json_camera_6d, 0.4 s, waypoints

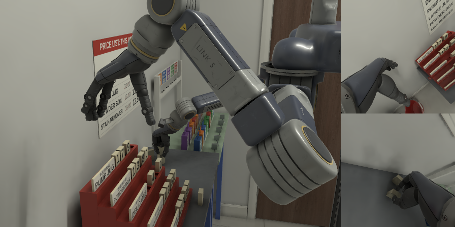R -39 162 1377, 0 96 29, -75 -19 64, 8, tips 15 30 124, 15 63 125, 7 44 74, -10 41 66, -22 39 59. L -93 5 659, 1 96 30, 92 11 -37, 96, tips 15 12 123, 21 -106 124, 4 -106 125, -13 -107 122, -28 -104 102. Base. Camera 610, 0 -96 -30
{"right": {"position": [-0.039, 0.162, 1.377], "rotation": [-0.666, 0.215, -0.714, -0.746, -0.195, 0.637], "gripper": 0.008, "thumb": [0.015, 0.030, 0.124], "index": [0.015, 0.063, 0.125], "middle": [0.007, 0.044, 0.074], "ring": [-0.010, 0.041, 0.066], "little": [-0.022, 0.039, 0.059]}, "left": {"position": [-0.093, 0.005, 0.659], "rotation": [0.387, -0.275, 0.880, 0.922, 0.110, -0.371], "gripper": 0.096, "thumb": [0.015, 0.012, 0.123], "index": [0.021, -0.106, 0.124], "middle": [0.004, -0.106, 0.125], "ring": [-0.013, -0.107, 0.122], "little": [-0.028, -0.104, 0.102]}, "base": [0.000, 0.000, 0.000]}

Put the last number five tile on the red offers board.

{"right": {"position": [-0.038, 0.165, 1.379], "rotation": [-0.666, 0.215, -0.714, -0.746, -0.196, 0.637], "gripper": 0.000, "thumb": [0.015, 0.035, 0.124], "index": [0.016, 0.058, 0.125], "middle": [0.007, 0.044, 0.073], "ring": [-0.010, 0.041, 0.065], "little": [-0.022, 0.039, 0.059]}, "left": {"position": [-0.093, 0.005, 0.659], "rotation": [0.387, -0.275, 0.880, 0.922, 0.111, -0.371], "gripper": 0.096, "thumb": [0.015, 0.012, 0.123], "index": [0.021, -0.106, 0.124], "middle": [0.004, -0.106, 0.125], "ring": [-0.013, -0.107, 0.122], "little": [-0.028, -0.104, 0.102]}, "base": [0.000, 0.000, 0.000]}
